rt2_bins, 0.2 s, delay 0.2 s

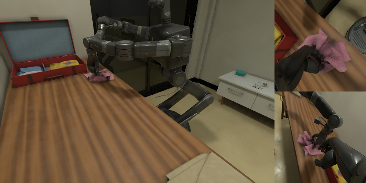R 477 -222 172, 5 9 -100, 50 86 10, 36, tips 15 21 124, 21 73 125, 4 72 125, -12 73 122, -27 75 109. L 538 -53 39, -8 56 -83, -11 82 56, 8, tips 15 -36 125, 24 -58 126, 6 -58 126, -10 -40 66, -22 -39 60. Base. Camera 576 960 471, -27 -82 -51, -95 31 0

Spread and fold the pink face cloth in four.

0 128 128 128 128 128 128 158 128 128 128 128 128 128 128 128 128 128 128 128 128 128 128 128 129 128 128 128 128 255 128 125 128 128 131 127 128 131 128 128 128 128 128 128 128 128 128 128
